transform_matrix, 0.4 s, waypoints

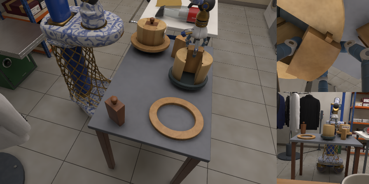R 682 -39 945, 6 -2 -100, -4 100 -3, 56, tips 0 -47 147, 27 16 146, -26 16 145. Base. Camera 579 -902 1540, -15 62 -77, 96 27 3
matrix: -0.998 -0.039 0.058 0.682 -0.041 0.999 -0.023 -0.039 -0.057 -0.025 -0.998 0.945; gripper: 0.056; thumb: 0.000 -0.047 0.147; index: 0.027 0.016 0.146; middle: -0.026 0.016 0.145
base: 0.000 0.000 0.000

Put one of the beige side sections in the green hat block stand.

matrix: -0.997 -0.039 0.061 0.682 -0.041 0.999 -0.025 -0.039 -0.060 -0.028 -0.998 0.929; gripper: 0.041; thumb: 0.000 -0.018 0.139; index: 0.022 -0.002 0.141; middle: -0.021 -0.002 0.140
